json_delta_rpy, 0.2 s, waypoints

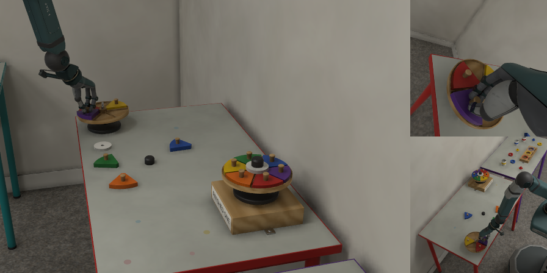R 402 362 92, 2 -1 -100, 68 73 1, 4, tips 15 37 123, 24 56 125, 6 56 125. Base. Camera 470 -1396 761, 18 89 -41, 98 -19 0

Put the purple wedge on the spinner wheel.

{"arm": {"position": {"x": 5.2, "y": 3.6, "z": -1.5}, "grip": 0.00, "thumb": {"thumb_x": 0.7, "thumb_y": 8.3, "thumb_z": -2.9}, "index": {"index_x": -1.6, "index_y": -5.6, "index_z": -1.9}, "middle": {"middle_x": -0.2, "middle_y": -3.0, "middle_z": -0.8}}}
